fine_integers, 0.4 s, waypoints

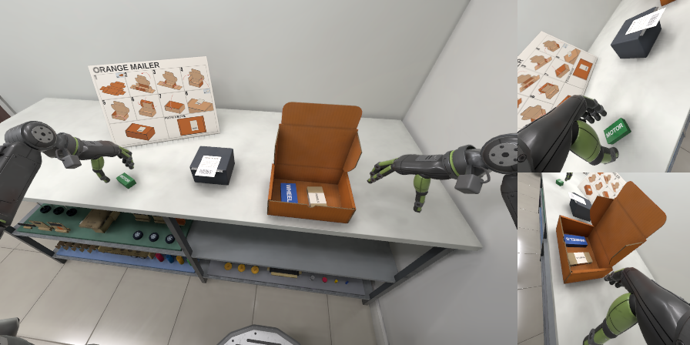R 478 -293 916, -1 1 -100, 71 71 0, 96, tips 15 -14 122, 21 107 124, 4 108 124, -13 108 121, -28 105 101. L 514 514 858, 4 8 -100, -88 47 0, 61, tips 14 -9 125, 22 -85 126, 4 -84 125, -13 -85 122, -27 -87 109. Base. Head 7 46. Camera 102 11 1337, 69 8 -72, 12 -99 0
47840,-29346,91592,-11947,-28942,-94,9600,1525,-1361,12245,2120,10727,12364,381,10792,12418,-1268,10813,12093,-2788,10531,10143,51360,51386,85783,-15786,26285,718,6089,1450,-874,12496,2163,-8509,12589,359,-8417,12529,-1264,-8515,12163,-2743,-8696,10937,0,0,0,1199,7988

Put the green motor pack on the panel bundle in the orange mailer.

47845,-29336,91594,-11944,-28937,-117,9600,1521,-1389,12170,2115,10722,12367,386,10837,12396,-1264,10822,12092,-2797,10532,10143,51662,50445,84341,-15781,26292,711,5547,1550,-1074,12396,2063,-8209,12489,359,-8017,12529,-1264,-8115,12163,-2743,-8296,10937,5,-9,0,1203,7987
